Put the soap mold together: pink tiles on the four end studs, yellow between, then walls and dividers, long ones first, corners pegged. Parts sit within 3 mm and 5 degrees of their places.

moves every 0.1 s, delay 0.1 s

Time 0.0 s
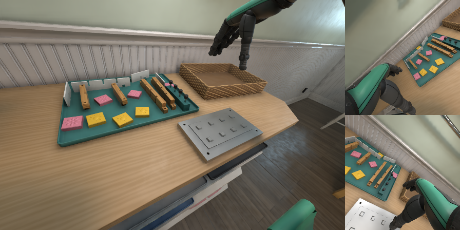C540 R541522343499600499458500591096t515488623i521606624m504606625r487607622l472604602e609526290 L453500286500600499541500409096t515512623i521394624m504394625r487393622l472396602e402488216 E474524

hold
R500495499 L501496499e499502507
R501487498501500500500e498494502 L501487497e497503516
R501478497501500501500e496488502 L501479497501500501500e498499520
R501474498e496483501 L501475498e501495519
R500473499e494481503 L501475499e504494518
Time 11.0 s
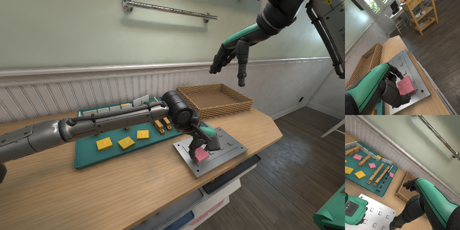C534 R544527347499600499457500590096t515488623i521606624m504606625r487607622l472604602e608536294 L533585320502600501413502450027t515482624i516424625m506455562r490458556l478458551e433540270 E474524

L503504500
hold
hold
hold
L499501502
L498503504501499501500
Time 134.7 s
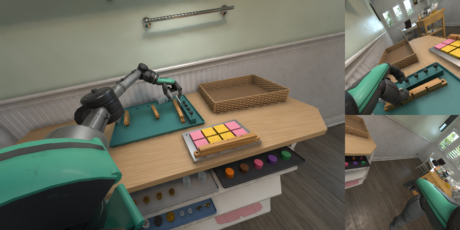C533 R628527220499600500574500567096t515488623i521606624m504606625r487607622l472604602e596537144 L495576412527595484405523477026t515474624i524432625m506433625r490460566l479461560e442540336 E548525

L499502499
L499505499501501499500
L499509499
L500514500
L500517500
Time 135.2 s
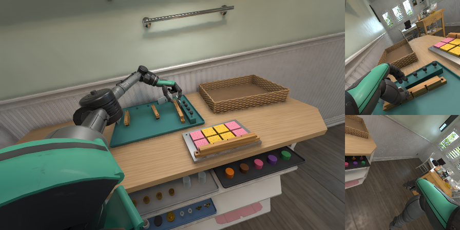C533 R628527220499600500574500567096t515488623i521606624m504606625r487607622l472604602e596537144 L495579411528595485405524478026t515474624i524432625m506433625r490460566l479461560e441541335 E548525

L501518500
L500517500
L500515500
L500511500
L500507500
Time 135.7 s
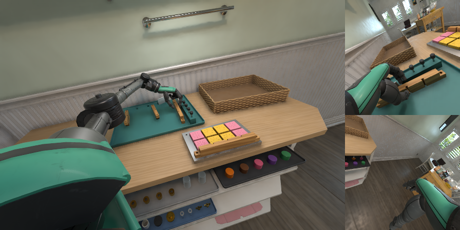C533 R628527220499600500574500567096t515488623i521606624m504606625r487607622l472604602e596537144 L495589411528595484405524478026t515474624i524432625m506433625r490460566l479461560e441545336 E548525

hold
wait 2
Lt500495500i500505500m500505500
L499500500
Lt500495500i500505500m500505500
Lt500496500i500506500m500506500
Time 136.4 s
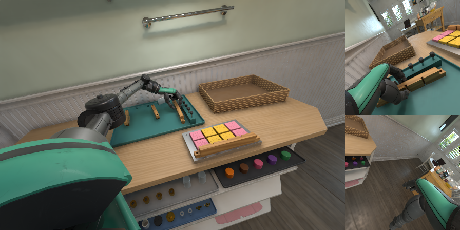C533 R628527220499600500574500567096t515488623i521606624m504606625r487607622l472604602e596537144 L495590411528595485405524478018t515470624i524436626m506437626r490460566l479461560e442545336 E548525

Lt500496500i500506500m500506500
Lt501497499i500502499m500502499
Lt501490497i499503498m500503497r500499498l500500498
Lt502483494i499506497m499505496r500500497
Lt502482494m499507496l501500497
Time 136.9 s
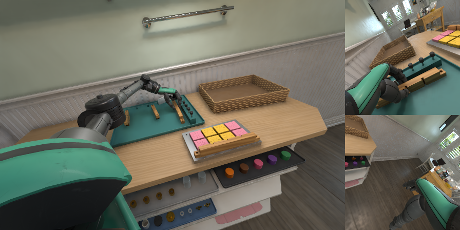C533 R628527220499600500574500567096t515488623i521606624m504606625r487607622l472604602e596537144 L495590411528595484405524478014t515469624i524439625m507439625r490460565l478461559e442545336 E548525

Li499508498m499508497r500500497
L500498499t502484495r500500497l501499498
L500496499m500508497l501500498
L500491500r500500497l500500498
L500485500e498491500
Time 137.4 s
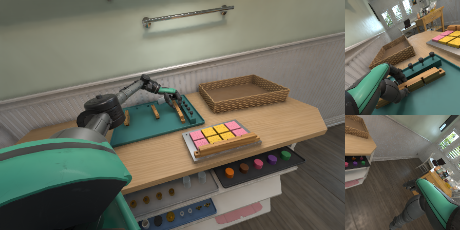C533 R628527220499600500574500567096t515488623i521606624m504606625r487607622l472604602e596537144 L495589411528595484405524478013t515468624i524439625m506439625r491460561l479460556e441545335 E548525

L500481500r499500497l500500498
L500479500
L500479499r500499498l500499498
L500479499
L500479500
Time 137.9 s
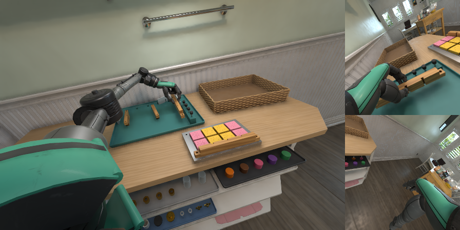C533 R628527220499600500574500567096t515488623i521606624m504606625r487607622l472604602e596536144 L494578411527595485405524478013t515468624i524439625m506439625r490460558l479460552e440540335 E548525

L500480500r499499499l500499499
L500484500
L500490500
L500495499i498508497r500498499
hold
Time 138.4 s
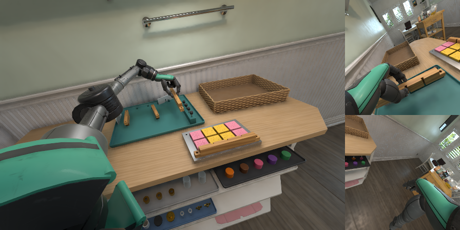C533 R628527220499600500574500567096t515488623i521606624m504606625r487607622l472604602e596536144 L495571411527595485405524478013t515468624i524439625m506439625r490459557l478459551e441538336 E548525

hold
hold
L502494498500497500500
L504489494500494500500
L507491487500489500500
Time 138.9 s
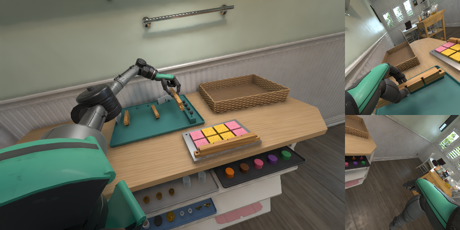C533 R628527220499600500574500567096t515488623i521606624m504606625r487607622l472604602e596536144 L495569411528595485406524475013t515468624i523439625m506440625r490457556l478459551e436538334 E548525

L511495481499484500500
L515497476499480501500
L519499471499475501500
L522499466500472500500
L524498464499472500500
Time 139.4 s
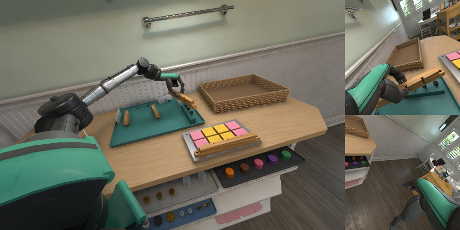C533 R628527220499600500574500567096t515488623i521606624m504606625r487607622l472604602e596536144 L502567401529596494418521447013t515468624i523439625m506440625r490457556l478459551e418538325 E548525

L524498465499472500500
L525499466499471500500
L526499465498470500500
L526499464498468500500
L526499464499467500500
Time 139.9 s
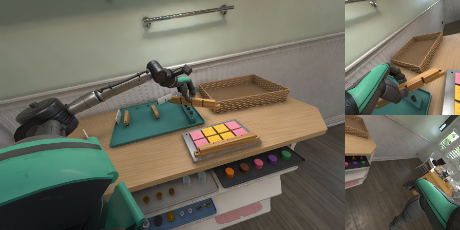C533 R628527220499600500574500567096t515488623i521606624m504606625r487607622l472604602e596536144 L516567380527596509463519409013t515468624i523439625m506440625r490457556l478459551e415538323 E548525

L526499465499467500500e544496528
L526500465498468500500t501484495m500506498e553493528
L521501471499474501500
L515507479499481501500
L508518489499489501500
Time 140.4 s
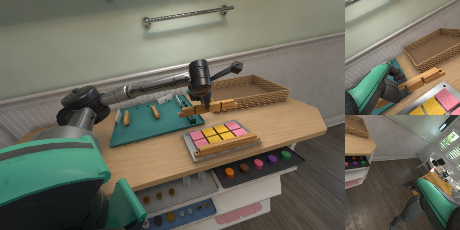C533 R628527220499600500574500567096t515488623i521606624m504606625r487607622l472604602e596537144 L527567364521596521512518403013t514468624i523439625m507439625r490457556l478459551e434537334 E548525

L503529496
L500528499499499501500
L499519499
L500509499
hold
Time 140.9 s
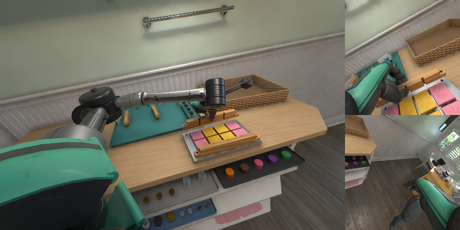C533 R628527220499600500574500567096t515488623i521606624m504606625r487607622l472604602e596537144 L529579361518596522522517404013t514468624i523440625m507439625r490457556l478459551e441540335 E548525

hold
hold
L499501500499498501500
L500503500498497501500
L500506499
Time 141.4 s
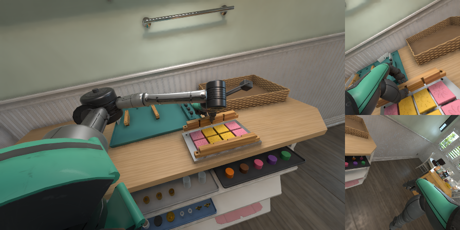C533 R628527220499600500574500567096t515488623i521606624m504606625r487607622l472604602e596537144 L529581361517596521524517404013t514468624i523440625m507439625r490457556l478459551e441540336 E548525

L500510500499499500500
L500512500
L500511500
L499508499
L500504500
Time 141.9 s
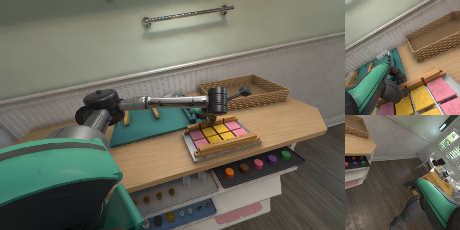C533 R628527220499600500574500567096t515488623i521606624m504606625r487607622l472604602e596537144 L529586361516597520525515404013t514468624i523440625m507439625r490457556l478459551e442542336 E548525

L500501500
hold
Lm499508497
hold
Lt501488496i500505498m499506497
Lt500496499i500502499m500502499
Lt500501500i500499500m501499500
Lt500501500i499499500m501499500
Lt500502500i499498500m500498500
Lt500502500i500498500m500498500
Lt500505500i500495500m500495500r500501501l500501501
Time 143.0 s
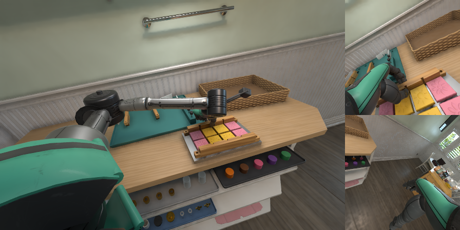C533 R628527220499600500574500567096t515488623i521606624m504606625r487607622l472604602e596537144 L529587361516597520525515404018t514470624i523437625m507437625r490457556l478459551e442542336 E548525

Lt501504500i501496500r500501502l500501504
Lr500502506l500501503
Lr500501504l501501506
L500499500r500501507l501501504
L500495500m499500500r500501505l501501504
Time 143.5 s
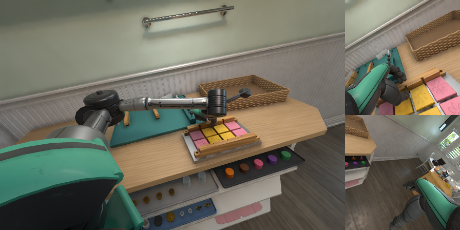C533 R628527220499600500574500567096t515488623i521606624m504606625r487607622l472604602e596537144 L529587361516597520525515404026t515474624i524433625m507433625r490459561l478460556e442542336 E548525

L499488500r500501503
L497477503500498501500r500500502e500491500
L493470507499495501500i500499500l500500501e500488500
L483474518498488501500
L471484531497481503500
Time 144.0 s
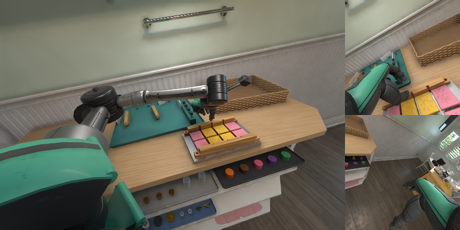C533 R628528220499600500574500567096t515488623i521606624m504606625r487607622l472604602e596537144 L527577364514597520530515406026t515474624i524433625m506433625r490460566l479461559e442539336 E548525

L463492540495476503500
L458497544494473503500
L456499546494471503500
L456500546494471503500e507497502
L456500546494471502500e512495503
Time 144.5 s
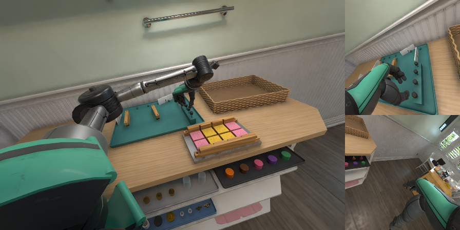C533 R628528220499600500574500567096t515488623i521606624m504606625r487607622l472604602e596537144 L505574386501599513571508430027t515474624i524432625m506433625r490460566l479461560e441538336 E548525

L457500547495471501500e516496503
L460502542495474500500e520496504
L465504536496478500500
L477507524498485500500
L489509513500492501500
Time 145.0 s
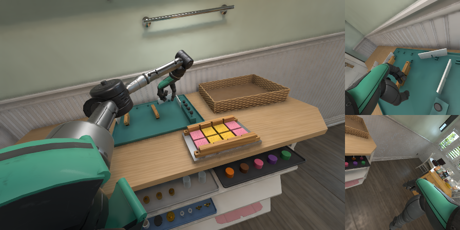C533 R628527220499600500574500567096t515488623i521606624m504606625r487607622l472604602e596536144 L484575408497600500595503469027t515474624i524432625m506433625r490460566l479461560e450536337 E548525

L496507505
hold
hold
hold
B502499503
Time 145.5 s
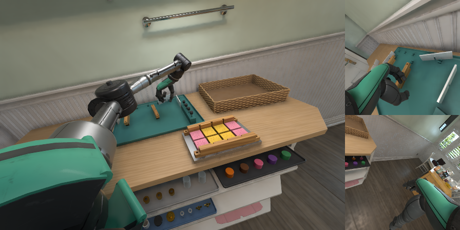C533 R628527220499600500574500567096t515488623i521606624m504606625r487607622l472604602e596536144 L482577410496600501596504474027t515474624i524432625m506433625r490460566l479461560e453537338 E548525

B507496513
B514492527
B521489541
B527487553
B532484562
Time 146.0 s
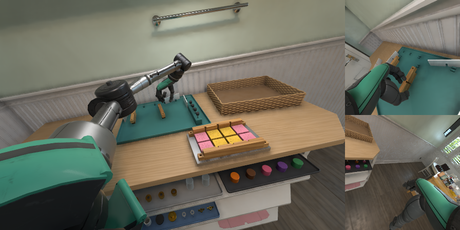C533 R628527220499600501574500567096t515488623i521606624m504606625r487607622l472604602e593537141 L482577410496600501596504473027t515474624i524432625m506433625r490460566l479461560e454537338 E548525

B535483568
B537482571
B537482570
B535483567
B532485561
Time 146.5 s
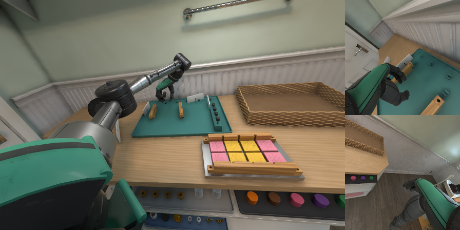C533 R628527220499600500574500567096t515488623i521606624m504606625r487607622l472604602e592536141 L482577410496600501596504473027t515474624i524432625m506433625r490460566l479461560e454537338 E548525

B527486552
B520489540
B513493526
L498498499500500499500 B506497512
L497499499
